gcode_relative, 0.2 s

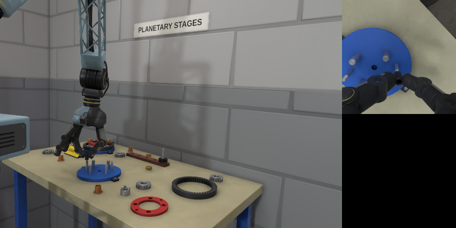R 540 8 85, -2 8 -100, -31 95 9, 7, tips 0 -16 175, 30 96 176, 0 13 178, -30 95 176. Base. Camera -239 -569 348, 94 31 -11, 32 -95 5

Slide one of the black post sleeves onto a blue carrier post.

G91 G1 X1.2 Y0.6 Z-2.8 A-0.2 B-0.5 C0.0 S0.0
